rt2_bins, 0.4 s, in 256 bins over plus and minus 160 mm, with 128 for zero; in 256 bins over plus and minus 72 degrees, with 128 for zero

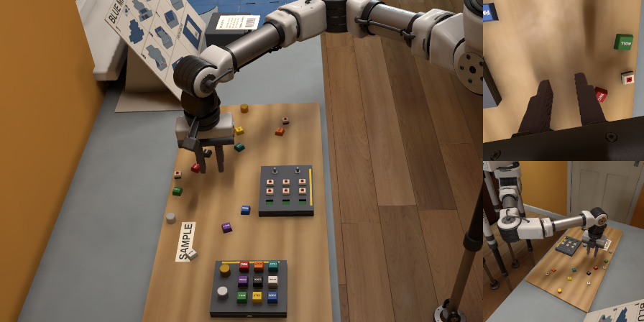R 753 -30 64, 0 0 -100, 100 5 0, 27. Base. Camera 570 855 885, 10 -73 -67, -99 -5 -9

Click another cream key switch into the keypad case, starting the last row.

0 181 113 117 128 128 130 194 128 128 128
